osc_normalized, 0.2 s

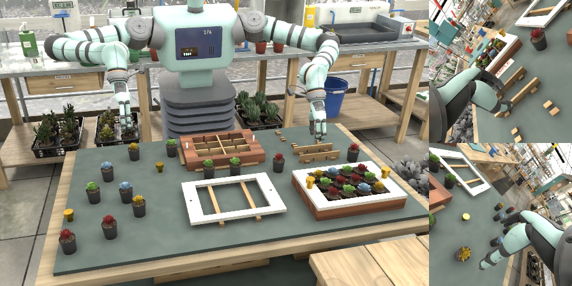R 497 -301 175, 0 0 -100, 100 0 0, 81, tips 13 -10 103, 18 89 104, 3 90 105. L 565 309 82, 0 0 -100, -100 1 0, 30, tips 13 -18 105, 17 -61 105, 3 -61 105. Base. Camera 1617 -261 699, -85 18 -49, 21 98 0

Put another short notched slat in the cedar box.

[0.000, 0.000, 0.000, 0.000, 0.000, 0.000, -1.00, 0.000, 0.000, 0.000, 0.000, 0.000, 0.000, 0.000, 0.000, 0.000, 0.000, 0.005, -0.087, -0.001, 0.001, 0.016, 0.25, 0.000, 0.000, 0.000, 0.000, 0.000, 0.000, 0.000, 0.000, 0.000, 0.000, 0.000, 0.000]
